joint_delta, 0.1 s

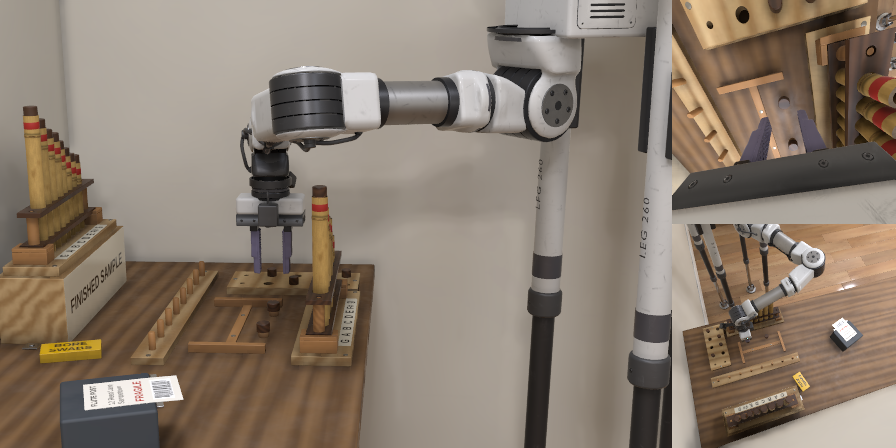R joints -18 94 104 117 93 77 10, 571 -270 839, 0 1 -100, -94 33 0, 38. Torso joints 654. Base. Camera 898 1299 1308, -26 -93 -24, -96 27 -1

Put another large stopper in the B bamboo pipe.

R502478528493534475497500
